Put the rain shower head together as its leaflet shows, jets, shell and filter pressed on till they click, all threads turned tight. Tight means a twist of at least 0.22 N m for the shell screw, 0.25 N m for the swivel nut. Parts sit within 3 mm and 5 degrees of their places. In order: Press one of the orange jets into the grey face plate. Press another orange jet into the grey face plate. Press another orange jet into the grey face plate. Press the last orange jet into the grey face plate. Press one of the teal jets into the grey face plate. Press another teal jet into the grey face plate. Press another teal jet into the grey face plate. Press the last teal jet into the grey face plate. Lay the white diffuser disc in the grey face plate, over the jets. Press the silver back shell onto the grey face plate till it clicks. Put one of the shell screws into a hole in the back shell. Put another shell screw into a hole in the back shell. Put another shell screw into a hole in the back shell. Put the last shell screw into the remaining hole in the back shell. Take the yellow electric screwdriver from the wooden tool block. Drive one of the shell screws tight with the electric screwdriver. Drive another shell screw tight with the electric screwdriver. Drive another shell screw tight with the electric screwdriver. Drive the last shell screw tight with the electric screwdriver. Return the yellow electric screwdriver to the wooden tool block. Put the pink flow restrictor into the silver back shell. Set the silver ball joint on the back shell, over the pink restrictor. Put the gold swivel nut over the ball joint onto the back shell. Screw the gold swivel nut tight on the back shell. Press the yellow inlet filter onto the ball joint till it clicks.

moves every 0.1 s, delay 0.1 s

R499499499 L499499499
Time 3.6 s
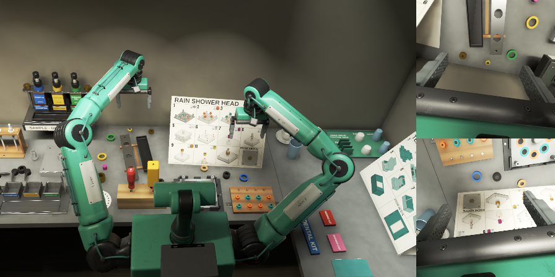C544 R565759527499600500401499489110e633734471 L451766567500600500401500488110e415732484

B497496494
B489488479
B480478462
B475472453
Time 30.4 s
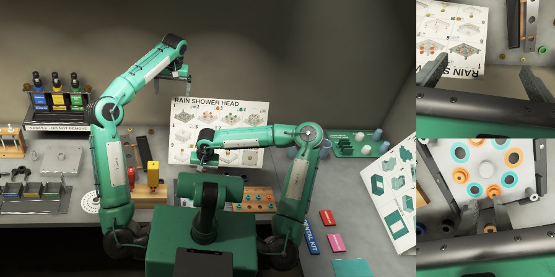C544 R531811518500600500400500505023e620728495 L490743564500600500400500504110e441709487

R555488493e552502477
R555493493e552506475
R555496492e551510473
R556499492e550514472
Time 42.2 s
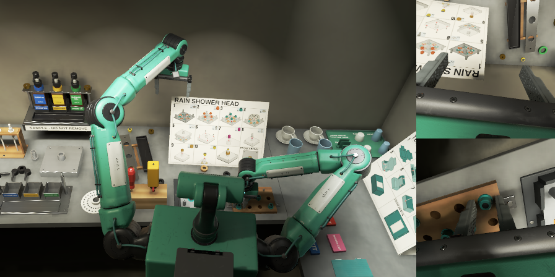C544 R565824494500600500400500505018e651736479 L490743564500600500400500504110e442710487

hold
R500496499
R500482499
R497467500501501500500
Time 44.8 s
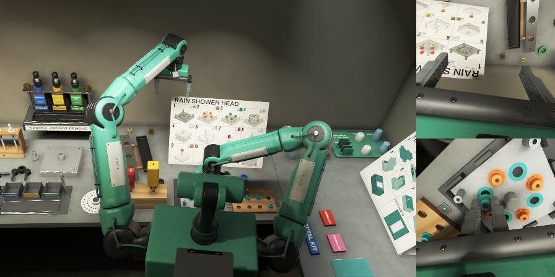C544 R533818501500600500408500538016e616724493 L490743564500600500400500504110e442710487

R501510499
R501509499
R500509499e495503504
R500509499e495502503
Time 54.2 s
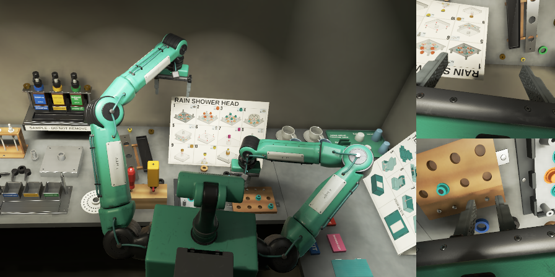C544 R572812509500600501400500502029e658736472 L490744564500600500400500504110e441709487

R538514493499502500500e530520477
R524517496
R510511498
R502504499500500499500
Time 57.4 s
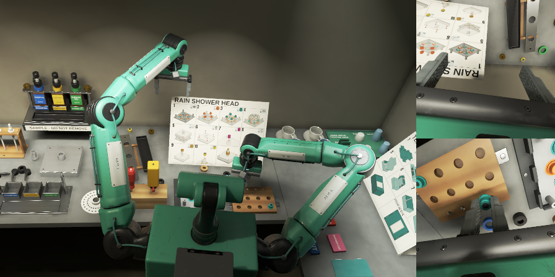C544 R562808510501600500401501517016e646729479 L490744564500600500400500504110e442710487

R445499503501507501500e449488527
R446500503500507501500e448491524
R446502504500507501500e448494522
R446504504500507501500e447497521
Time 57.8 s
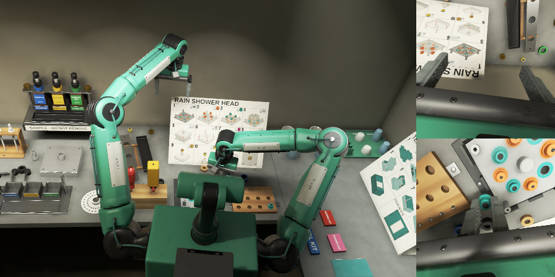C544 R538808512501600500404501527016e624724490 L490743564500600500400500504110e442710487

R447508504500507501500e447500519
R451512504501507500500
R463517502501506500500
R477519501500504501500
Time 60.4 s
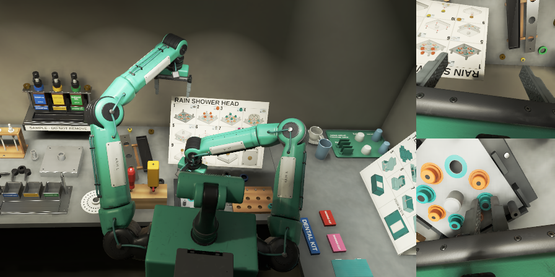C544 R516823516500600501408500538016e599729501 L490743564500600500400500504110e442709487

hold
hold
R501507499
R501501499
R500499499
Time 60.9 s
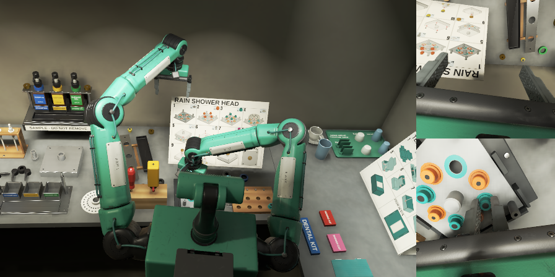C544 R516823516500600500408500538016e599729501 L490744564500600500400500504110e442710487

R500499499500500500510
R500499499500500500506
hold
hold
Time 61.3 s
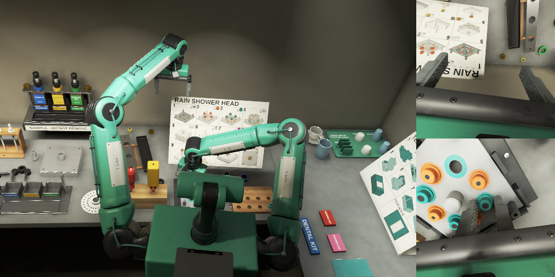C544 R516823516500600500408500538022e599729501 L490743564500600500400500504110e441709487

R501496499
R503482499501499500500
R507468498501498500500e513487490
R519463495500497500500e525486486
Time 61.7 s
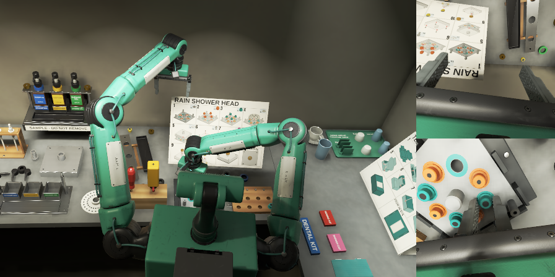C544 R516818516500600501407500537022e601726499 L490744564500600500400500504110e441709487

R531465493500495500507e537488485
R542472491500495500500e545493484
R547481490500495500500e548497483
R549488490500495500500e549502482
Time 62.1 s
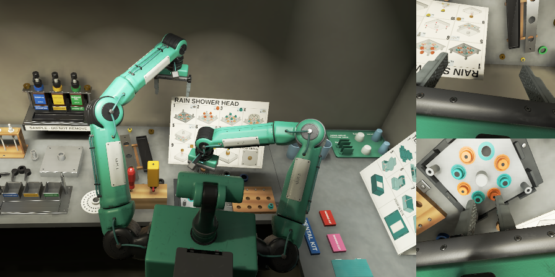C544 R530805512500600501405500531029e619722490 L490743564500600500400500504110e441709487

R550492490499495500500e549505481
R550495490499495499500e549509479
R551497489500495499500e549512477
R551499489500495499500e548515475
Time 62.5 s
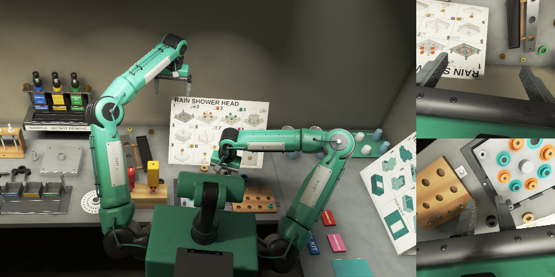C544 R552802507500600500403500524029e641725479 L490744564500600500400500504110e442710487

R550500490500495499500e547517473
R550503490500495499500e545521472
R550504490500495499500e544524470
R549507490500495500500e542528468
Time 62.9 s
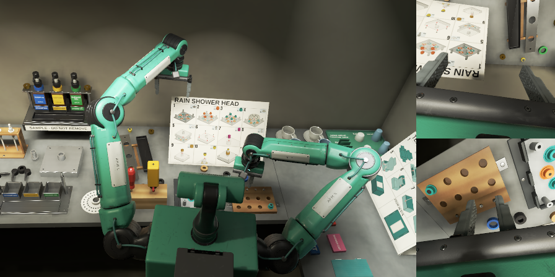C544 R573803502500600500401500516029e661734466 L490743564500600500400500504110e442709487

R548512490500495500500e539531467
R545519491500495499500e535534469
R539525492500495499500e528535474
R526528494500496499500e518527484
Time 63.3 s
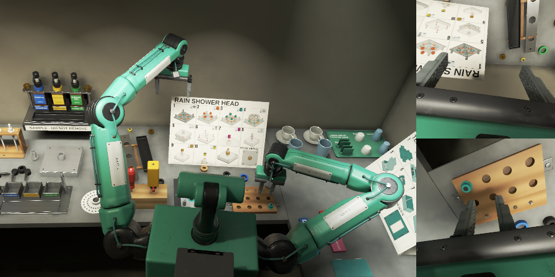C544 R593809497499600501400499509029e676748451 L490743564500600500400500504110e442710487

R513526497500497499500e508516495
R503515498500498499500
R500504499
hold
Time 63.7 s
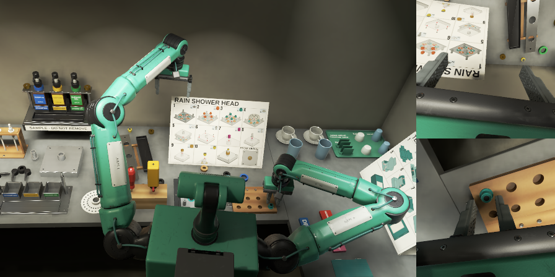C544 R599818496500600500400500505029e678753449 L490744564500600500400500504110e442709487

R499499499
R499501499
R499510499
R499517499
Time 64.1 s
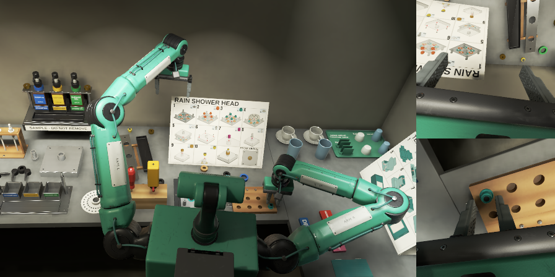C544 R599819496500600500400500505029e678753449 L490743564500600500400500504110e442709487

R499514500
hold
R499500499
R499499498500500500471
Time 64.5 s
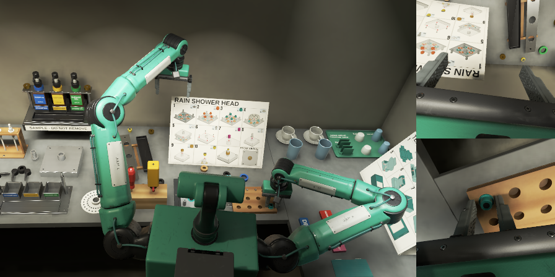C544 R599824496500600500400500505029e678755450 L490744564500600500400500504110e442709487

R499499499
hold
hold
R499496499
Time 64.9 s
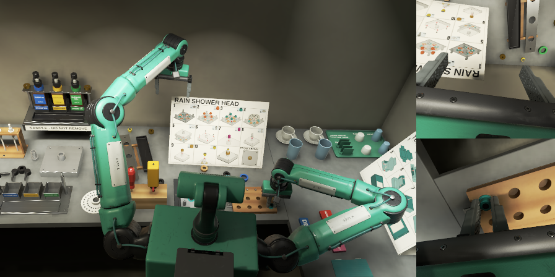C544 R598824496500600500400500505016e678755451 L490743564500600500400500504110e442709487

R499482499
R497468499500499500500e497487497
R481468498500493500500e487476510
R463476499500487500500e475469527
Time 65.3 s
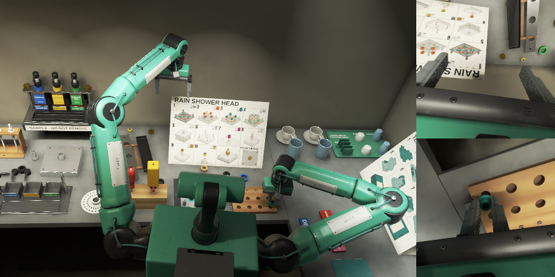C544 R597815496500600500400500503017e676749451 L491743564500600500400500504110e441709487

R452486500500484500500e466469538
R448493500500483500500e461472542
R447497498500483500500e458477543
R447499498500484501500e455481541
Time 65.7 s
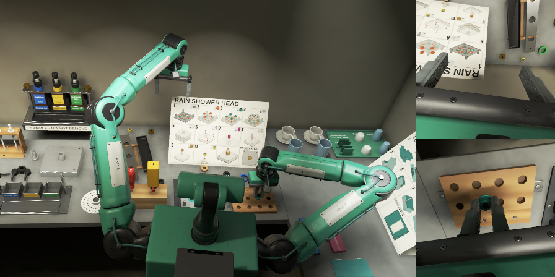C544 R577810497501600500402501479016e660737469 L490744564500600500400500504110e442709487

R447500499500485501500e453485538
R447501499500486501500e451488536
R447501499500491500500e449490534
R448501499500496501500e448491529
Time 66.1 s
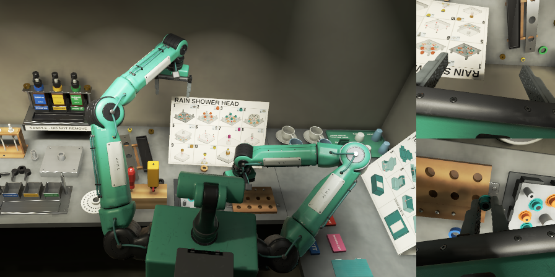C544 R555810498500600500409500459016e640730485 L490743564500600500400500504110e442709487

R448503499500498501500e448493525
R448503499500498501500e447496522
R449505499500498500500e447499520
R451507499501498501500e450503518
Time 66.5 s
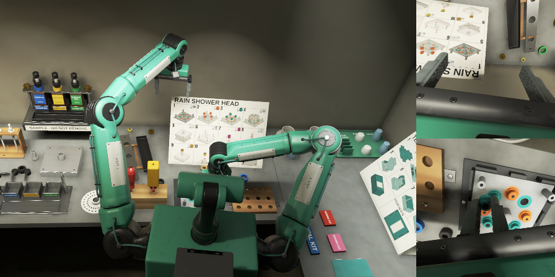C544 R532812499501600500410500456016e617727495 L490744564500600500400500504110e442710487

R461511499e460506514
R474512499500499501500e471507510
R488508500
hold
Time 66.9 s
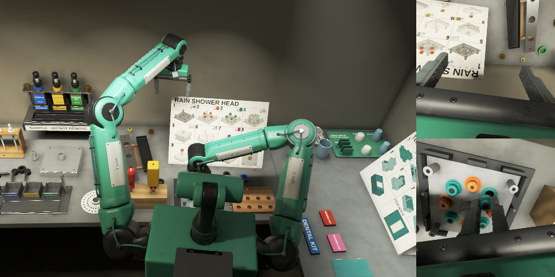C544 R517816499500600500411500454016e604729500 L490744564500600500400500504110e442709487

R501500499
hold
R501500499
R501505499
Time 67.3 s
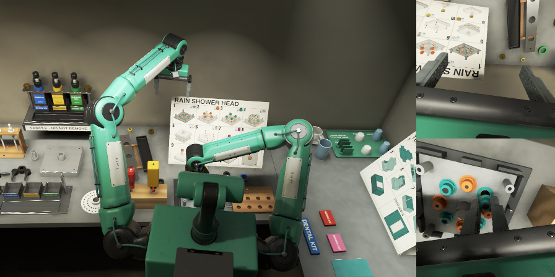C544 R517817500500600500411500454016e604729500 L490744564500600500400500504110e441709487

R501511499
R501513499
R501511498
R500509498
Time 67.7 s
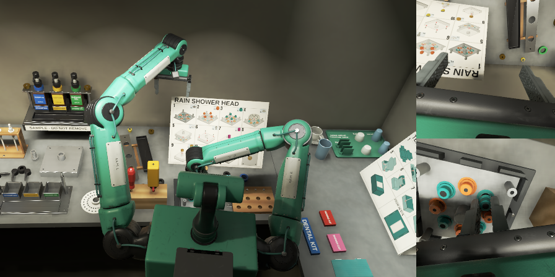C544 R517821500500600500411500454016e603731502 L490744564500600500400500504110e441709487

R500509499
R501510499
R501513499
R500513499
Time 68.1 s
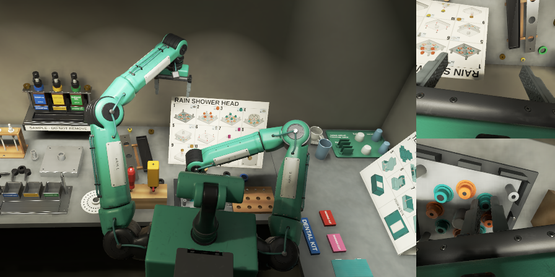C544 R517823499500600501411500454016e602732502 L490743564500600500400500504110e441709487

hold
hold
R501507499
R501501499
R501500499
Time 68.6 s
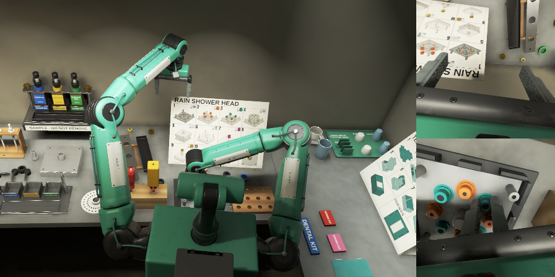C544 R517823499500600500411500454016e603732502 L490744564500600500400500504110e442710487

R500499499500500500510
R500499499500500500506
Re498497499
hold
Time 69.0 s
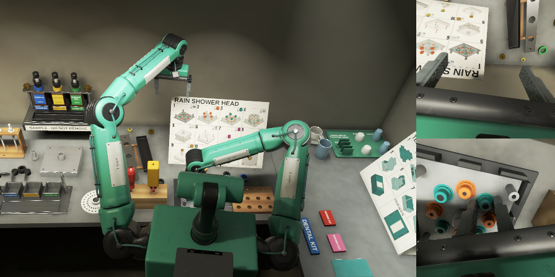C544 R517823500500600500411500454022e602732502 L490743564500600500400500504110e442709487

R501497499 L498501497500500500460
R503484500 L487508490500500500460e478508499
R508469503501501500500 L474516482500500500460e460510492
R519465508 L463522475500500500472e453509484
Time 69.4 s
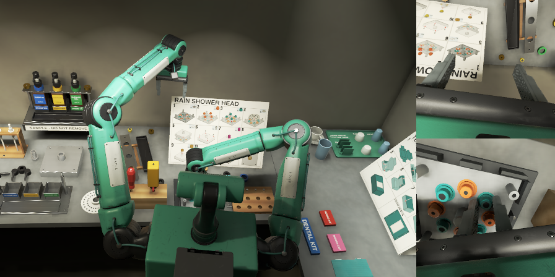C544 R518818500500600500411500454022e605729500 L486746562500600500400500504067e432711485

R531469514500502500500 L461524472e454508479
R540478519 L463525472e456510478
R543485522500502500500 L465525472e455518481
R545490522500502499500 L465525470e453525482
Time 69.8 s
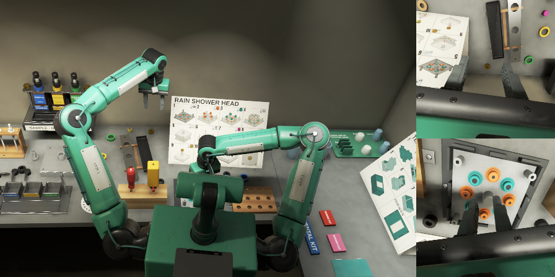C544 R532807506499600500410499457022e623728493 L469757551500600501400500504050e411716476

R545493522500503499500 L464526468e456525479
R542496520500509499500 L465525467e461521475
R539497518500515500500 L467525466e463524474
R537497518501517500500 L469525465e462533477
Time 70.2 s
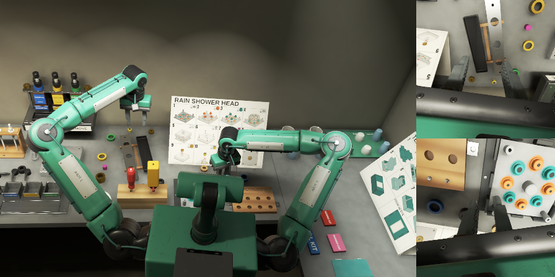C544 R550804515500600500406500466022e639731486 L454768539500600501400500504050e392726466

R537497518501517499500 L470526464e464537477
R536497518500517499500 L472526463e468535473
R535497517500517500500 L474525461e471536471
R532497515500515500500 L477525459e472543473
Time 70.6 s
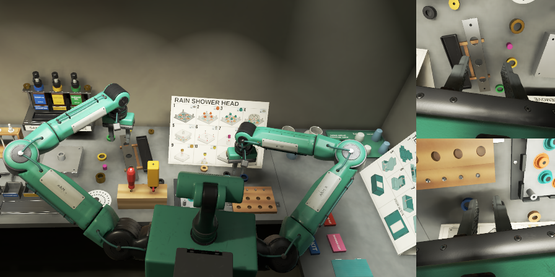C544 R566803522500600500400500491022e649733479 L440780524500600501400500504050e377743454

R525498511500511500500 L479525458e475546472
R513499506501506500500 L480527458
L482529459
R500499499500500499500 L485533462
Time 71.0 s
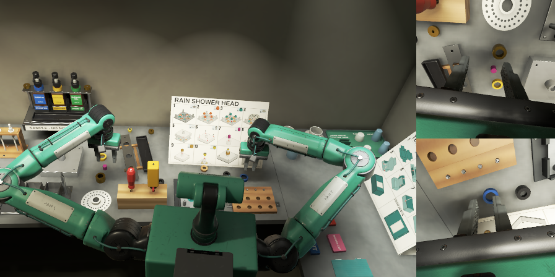C544 R575803526499600500400499505022e653735476 L430792507500600501400500504050e366764441

L486538466
R501500500500500500500 L489544473
L492546479
L496541487
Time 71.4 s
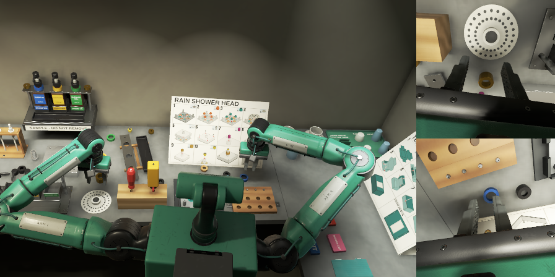C544 R575803526500600500400500505022e653735476 L424810494500600501400500504050e363784428

L499532494
L500517497
L501505498
hold
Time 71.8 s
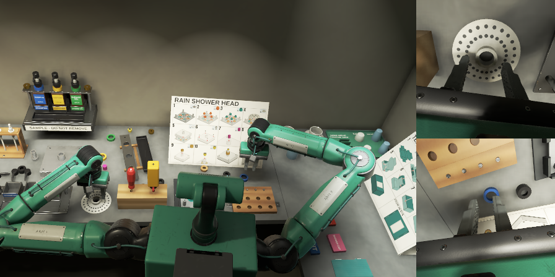C544 R575803526500600500400500505022e653735476 L423821492500600500400500504050e363789425

hold
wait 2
L501498499
L501497499
hold
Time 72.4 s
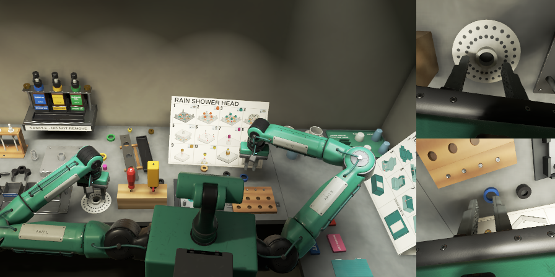C544 R575803526500600500400500505022e653735476 L423821492500600500400500504050e363789425

hold
hold
L500511498e500498497
L500520498
L500516498
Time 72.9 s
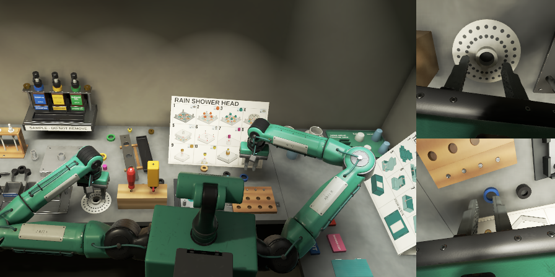C544 R575803526500600500400500505022e653735476 L423824491500600500400500504050e363789423

L500505499
hold
hold
L501499499500500500460
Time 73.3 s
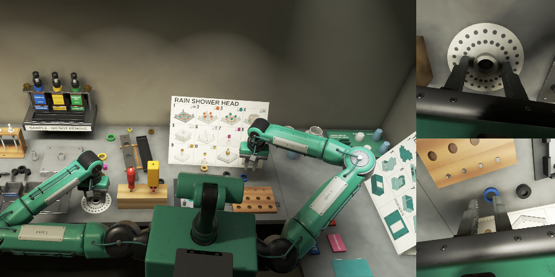C544 R575803526500600500400500505022e653735476 L423827491500600500400500504050e363789423

L501499499500500500460
L501499499500500500460
L501499499500500500490
L500496499500500500490
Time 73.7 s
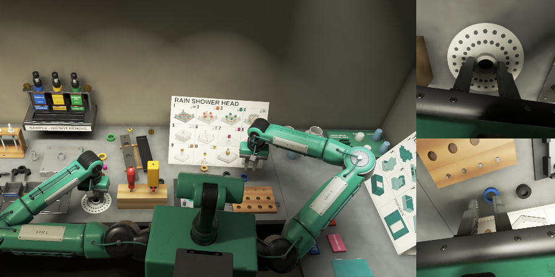C544 R575803526500600500400500505022e653735476 L423827491500600500400500504034e363789423

L500480499500500500490
L501461499
L501449500
L501444500
